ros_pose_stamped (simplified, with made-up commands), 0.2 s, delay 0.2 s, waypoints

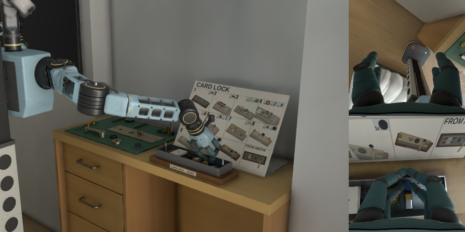R 289 -730 55, 54 -13 -83, -18 -98 4, 0, tips 19 -6 131, 19 7 131, -19 12 132, -19 -10 131. L 298 300 257, 0 0 -100, 39 -92 0, 112, tips 19 66 131, 19 -66 131, -19 -66 131, -19 66 131. Base. Camera -998 -1408 613, 81 52 -27, 54 -84 0
right_pose: {position: {x: 0.2890, y: -0.7304, z: 0.0553}, orientation: {x: 0.953, y: -0.079, z: 0.288, w: 0.046}}
right_gripper: {position: 0.0000}
right_thumb: {thumb_x: 0.0186, thumb_y: -0.0063, thumb_z: 0.1305}
right_index: {index_x: 0.0186, index_y: 0.0069, index_z: 0.1305}
right_middle: {middle_x: -0.0186, middle_y: 0.0123, middle_z: 0.1315}
right_ring: {ring_x: -0.0186, ring_y: -0.0100, ring_z: 0.1313}
left_pose: {position: {x: 0.2982, y: 0.3002, z: 0.2569}, orientation: {x: -0.980, y: -0.198, z: -0.001, w: 0.001}}
left_gripper: {position: 0.1117}
left_thumb: {thumb_x: 0.0186, thumb_y: 0.0661, thumb_z: 0.1310}
left_index: {index_x: 0.0186, index_y: -0.0661, index_z: 0.1310}
left_middle: {middle_x: -0.0186, middle_y: -0.0661, middle_z: 0.1310}
left_ring: {ring_x: -0.0186, ring_y: 0.0661, ring_z: 0.1310}
base: {forward: 0.0000, left: 0.0000, turn_left: 0.000}

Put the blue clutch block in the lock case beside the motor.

right_pose: {position: {x: 0.2862, y: -0.7298, z: 0.0553}, orientation: {x: 0.946, y: -0.080, z: 0.310, w: 0.048}}
right_gripper: {position: 0.0002}
right_thumb: {thumb_x: 0.0186, thumb_y: -0.0038, thumb_z: 0.1295}
right_index: {index_x: 0.0186, index_y: 0.0036, index_z: 0.1294}
right_middle: {middle_x: -0.0186, middle_y: 0.0058, middle_z: 0.1293}
right_ring: {ring_x: -0.0186, ring_y: -0.0047, ring_z: 0.1294}
left_pose: {position: {x: 0.2984, y: 0.3007, z: 0.2566}, orientation: {x: -0.981, y: -0.193, z: 0.003, w: 0.001}}
base: {forward: 0.0003, left: 0.0001, turn_left: 0.000}
